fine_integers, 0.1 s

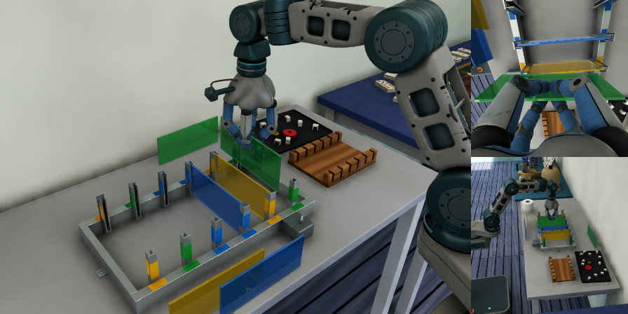R 650 -20 212, 0 0 -100, 60 -80 0, 5, tips 0 -11 156, 11 0 156, 0 13 157, -13 0 156. Base. Camera 73 568 692, 61 -58 -54, -68 -73 2
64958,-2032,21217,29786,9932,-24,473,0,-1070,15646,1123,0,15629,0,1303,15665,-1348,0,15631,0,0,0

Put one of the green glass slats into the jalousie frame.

66133,3346,21306,29653,10321,-25,0,0,1860,13524,-2890,0,12120,0,-2856,12149,2729,0,12204,0,0,0
